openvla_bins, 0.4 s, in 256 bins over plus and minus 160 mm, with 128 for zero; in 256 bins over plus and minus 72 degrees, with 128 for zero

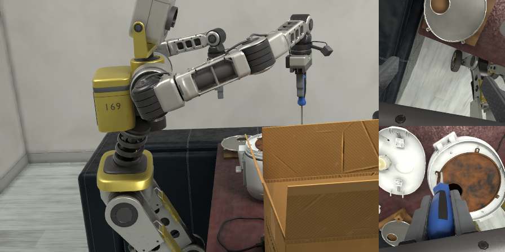R 351 -108 1707, 8 95 31, -38 32 -87, 24. L 113 -134 2094, 7 94 33, 6 33 -94, 110. Base. Camera 817, -7 -94 -33

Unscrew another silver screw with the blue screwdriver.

126 136 104 134 208 155 0 128 128 128 128 128 128 255 128 128 128
